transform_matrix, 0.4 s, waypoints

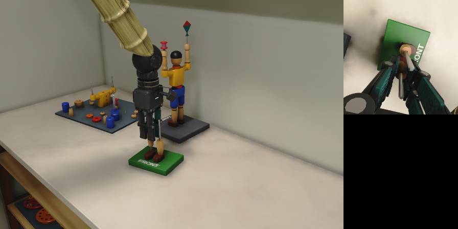R 655 -504 105, -2 1 -100, -100 0 2, 18. Base. Camera -172 -1106 598, 78 49 -39, 52 -85 -3
matrix: -0.002 -1.000 -0.018 0.655 -1.000 0.002 0.005 -0.504 -0.005 0.018 -1.000 0.105; gripper: 0.018
base: 0.000 0.000 0.000

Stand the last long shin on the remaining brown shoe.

matrix: -0.002 -1.000 -0.015 0.654 -1.000 0.002 0.005 -0.503 -0.005 0.015 -1.000 0.084; gripper: 0.010
